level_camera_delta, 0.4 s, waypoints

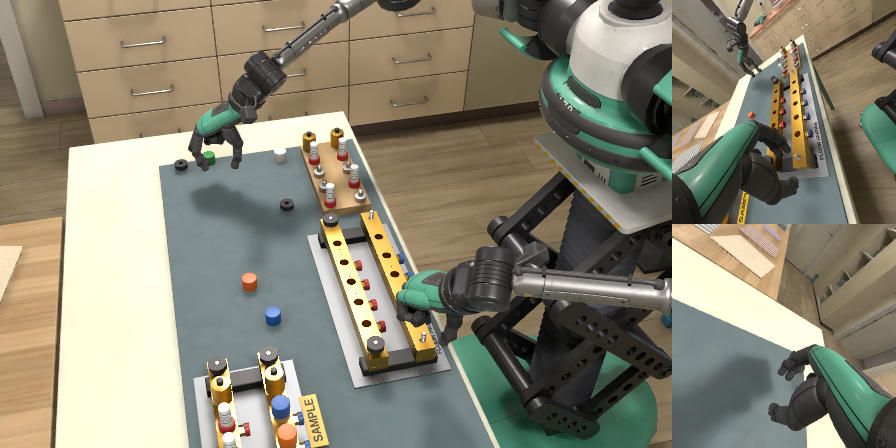R -234 880 1225, 1 100 1, -100 1 6, 42, tips 15 18 124, 23 76 126, 6 76 126, -10 41 66, -21 39 59. L 137 834 748, 0 100 1, 57 1 -82, 35, tips 15 -22 124, 23 -72 125, 6 -72 125, -10 -41 66, -21 -39 59. Base. Camera 945, 0 65 76, 100 0 0

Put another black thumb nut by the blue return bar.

R408521556500498500501t500500500i500500500m500500500r500500500l500500500 L500500500500500500501t501500500i500499500m499499500r500500500l500500500 B500500500
